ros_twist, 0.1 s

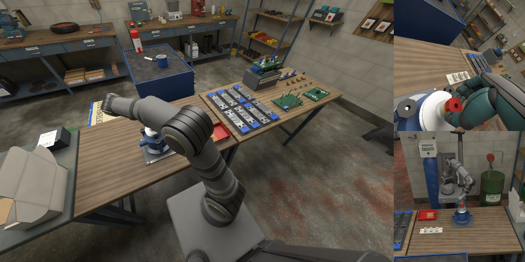R 494 134 186, 0 1 -100, 46 -89 -1, 23, tips 13 20 104, 20 55 105, 5 56 105. Base. Camera 8 126 659, 56 -28 -78, -45 -89 0

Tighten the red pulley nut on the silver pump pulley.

twist: {linear: {x: -0.002, y: 0.005, z: 0.000}, angular: {x: -0.02, y: 0.04, z: -1.57}}
gripper: {position: 0.022}
thumb: {thumb_x: -0.005, thumb_y: -0.038, thumb_z: 0.001}
index: {index_x: 0.000, index_y: 0.029, index_z: 0.005}
middle: {middle_x: 0.000, middle_y: 0.034, middle_z: 0.005}
cmd_vel: {linear: {x: 0.000, y: 0.000}, angular: {z: 0.00}}
